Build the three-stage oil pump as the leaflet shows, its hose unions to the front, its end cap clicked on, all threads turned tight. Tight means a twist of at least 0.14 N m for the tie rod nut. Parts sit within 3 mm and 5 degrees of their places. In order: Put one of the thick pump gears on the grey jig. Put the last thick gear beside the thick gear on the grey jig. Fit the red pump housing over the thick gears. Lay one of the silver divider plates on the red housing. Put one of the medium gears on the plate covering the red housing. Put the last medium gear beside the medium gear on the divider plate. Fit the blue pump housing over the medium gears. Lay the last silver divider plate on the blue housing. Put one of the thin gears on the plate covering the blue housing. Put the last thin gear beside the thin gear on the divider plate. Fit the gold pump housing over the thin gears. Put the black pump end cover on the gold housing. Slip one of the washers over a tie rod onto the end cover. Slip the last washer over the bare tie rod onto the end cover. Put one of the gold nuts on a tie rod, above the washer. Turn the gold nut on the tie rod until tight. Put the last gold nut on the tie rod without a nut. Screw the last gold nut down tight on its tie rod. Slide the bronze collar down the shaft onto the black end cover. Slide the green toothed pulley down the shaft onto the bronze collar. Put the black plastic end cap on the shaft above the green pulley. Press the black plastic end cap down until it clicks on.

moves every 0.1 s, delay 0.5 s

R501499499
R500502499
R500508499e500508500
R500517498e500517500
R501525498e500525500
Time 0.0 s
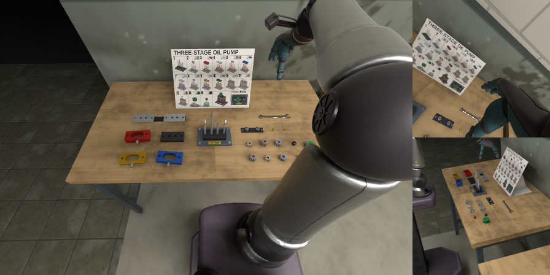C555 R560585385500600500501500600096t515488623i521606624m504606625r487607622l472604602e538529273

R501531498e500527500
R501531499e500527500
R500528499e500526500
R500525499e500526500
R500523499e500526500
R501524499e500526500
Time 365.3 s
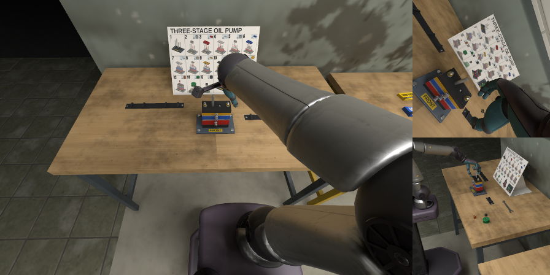C555 R533606365531594511482494598042t515518625i523575625m506576625r490540566l479539559e541531249

R562516483498503507500t499495501i501502501m500501501r500500501l500500501
R562516483498503507500
R562516483499503506500
R563516483499503506500
R563516483499503506500
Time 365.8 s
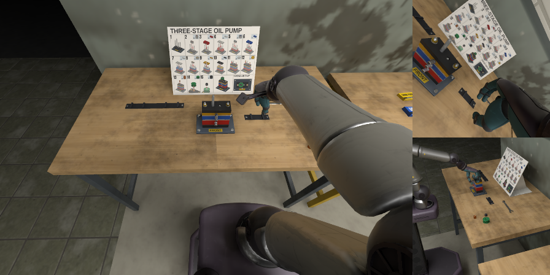C555 R562612357520598508488495599033t515524624i523572625m506573625r490541565l479539559e541532245

R563516484499503507500
R562516484499503507500
R559521484499503506500
R553527485499503505500
R538529489499502504500
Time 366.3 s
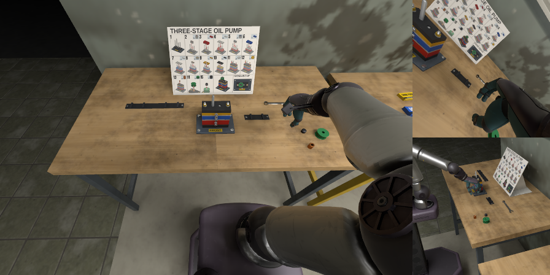C555 R585619350511599505493496600035t515522624i524572626m506572625r490540566l478539560e542530256

R521526494
R507517498
hold
hold
hold
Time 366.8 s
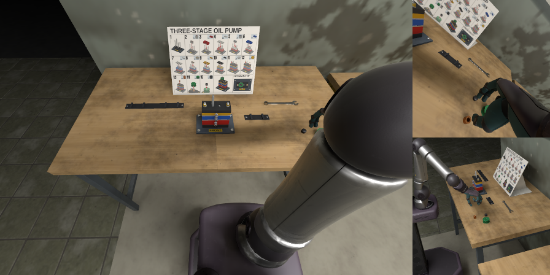C555 R610628343501600503498497600035t515522624i524572626m506572625r490540566l478539560e548533281

hold
hold
hold
hold
hold
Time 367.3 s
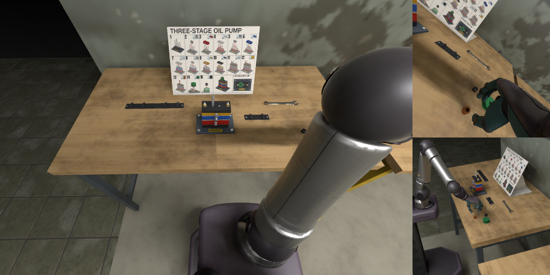C555 R613634343500600503498497600035t515522624i524572626m506572625r490540566l478539560e550534286

R499500499
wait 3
R497507498
R494514497
R493525496500501500500
R495529497
R497528497
R499521498
R499511499
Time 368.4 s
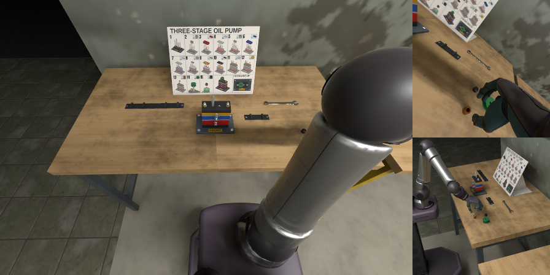C555 R612636342500600502498498600035t515522624i524572626m506572625r490540566l478539560e550534286

hold
hold
R500500499
hold
hold
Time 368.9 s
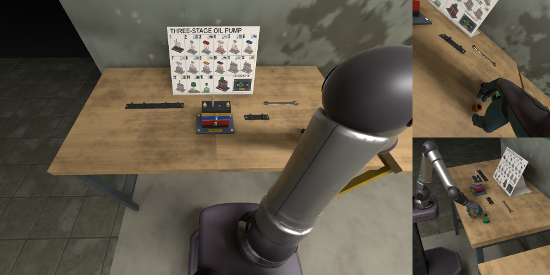C555 R611646341500600502499498600035t515522624i524572626m506572625r490540566l478539560e554536291

R500499499
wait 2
Rt500512500i500487500m500489500
Rm500488500
Rt500512500m500488500
Rt500504500i500495499m500495500
Rt501501499i499497499m500499499
Rt501506497i499496498m500498498r500500498l501500499
